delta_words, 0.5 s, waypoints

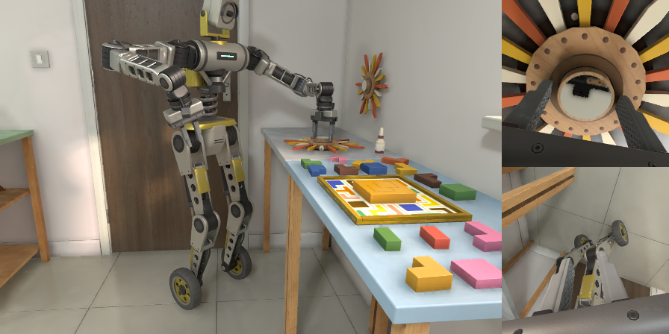R -180 204 1098, 21 92 34, -82 35 -45, 28. L 322 271 1554, 0 100 0, 68 0 -73, 75. Base. Camera 1145, 0 26 97, 100 0 0

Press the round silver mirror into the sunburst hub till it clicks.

R right 0 L left 31 up 65 away 24 tipaway 0 B500500500
